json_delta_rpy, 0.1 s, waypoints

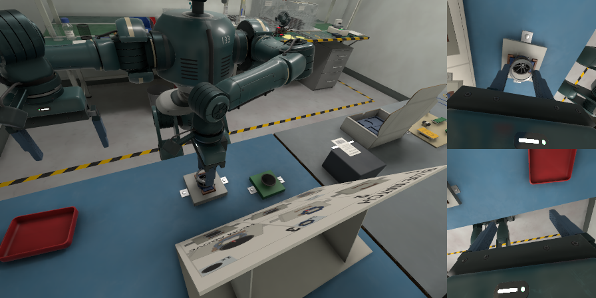R 350 -391 155, 1 0 -100, -1 -100 0, 110. L 443 -124 62, 0 0 -100, -100 3 0, 48. Base. Camera 752 -258 470, -63 36 -69, 42 90 9

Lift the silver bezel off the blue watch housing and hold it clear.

{"right": {"rotation": {"roll": 0.6, "pitch": 0.1, "yaw": -0.1}}, "left": {"position": {"x": 0.0, "y": -0.1, "z": -0.3}, "rotation": {"roll": 0.0, "pitch": 0.0, "yaw": -0.2}, "grip": 0.27}, "base": {"forward": 0.4, "left": -0.7, "turn_left": 0.0}}
